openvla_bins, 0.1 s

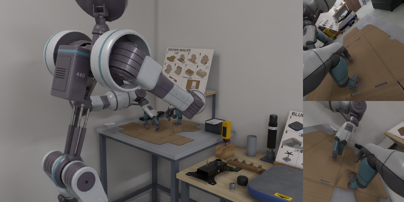R 144 143 2121, -13 92 37, -60 -38 70, 32, tips 24 21 137, 24 94 139, 8 54 93. L 5 189 2140, 8 96 27, -76 -12 63, 38, tips 22 -18 143, 22 -99 145, 8 -55 93. Base. Camera 637, 0 -98 -21

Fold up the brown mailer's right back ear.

122 131 135 129 127 129 67 128 128 128 128 128 128 128 128 128 128 128 128 128 128 128 96 128 128 128 128 128 128 128 128 128 128 128 128
